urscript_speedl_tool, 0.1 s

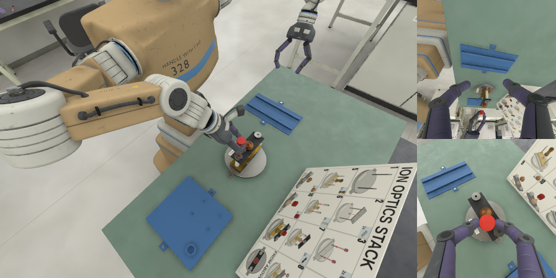R 73 512 310, 57 81 13, 23 0 -97, 24, tips 0 -19 146, 0 21 146. L 284 492 624, -23 86 -45, 89 0 -45, 60, tips 0 39 146, 0 -38 146. Base. Camera 663, -4 85 53, 100 5 0

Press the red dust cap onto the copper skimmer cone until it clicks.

speedl(in_tool([-0.003, 0.001, -0.002, 0.00, 0.00, 0.00]), a=5) # right
rq_move(237) # right
set_thumb([0.000, 0.000, 0.000]) # right
set_index([0.000, 0.000, 0.000]) # right
speedl(in_tool([-0.003, -0.002, 0.000, 0.00, 0.00, 0.00]), a=5) # left
rq_move(133) # left
set_thumb([0.000, 0.000, 0.000]) # left
set_index([0.000, 0.000, 0.000]) # left
set_base([0.000, 0.000, 0.00])
